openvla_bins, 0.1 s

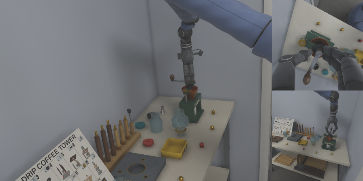R 291 -62 1691, 14 92 37, -8 39 -92, 32, tips 0 -28 177, 15 27 178, -15 27 178. Base. Camera 1620, -13 -92 -37

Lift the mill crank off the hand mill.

128 128 128 128 128 128 52 128 130 128 128 126 128 128 126 128 128 128 128
